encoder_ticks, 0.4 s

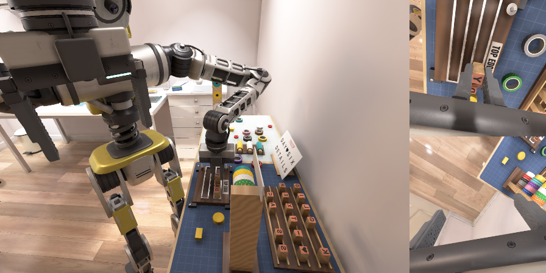R joints 123 34 -95 101 -60 98 -112, 387 -115 410, 0 0 -100, 0 100 0, 110. L joints 60 56 -92 132 59 -82 34, 280 183 76, 0 0 -100, 71 70 0, 17. Torso joints 475. Base. Camera 650 -143 526, -69 52 -51, 63 78 -5
3450,2436,969,3203,1364,3164,778,110,2728,2684,1000,3553,2716,1117,2430,17,475,0,0,2048

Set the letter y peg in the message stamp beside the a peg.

3450,2436,969,3203,1364,3164,778,110,2716,2676,993,3535,2702,1130,2426,0,475,0,0,2048
